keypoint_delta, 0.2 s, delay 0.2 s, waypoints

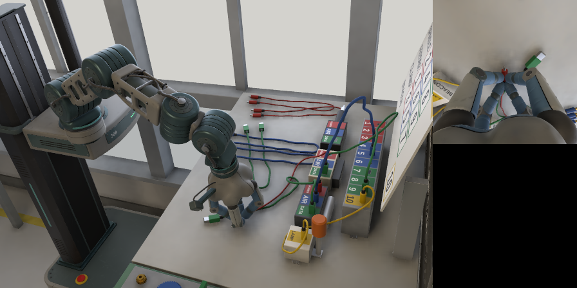R -35 746 734, 11 99 11, 2 -11 99, 6, tips 0 -15 156, 14 0 155, 0 10 154, -11 0 154. Base. Camera 1634, -7 59 81, 99 12 0

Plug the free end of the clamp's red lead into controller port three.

R483494508498500491510499499t500501500i498500499m500502501r498500501 B501500500
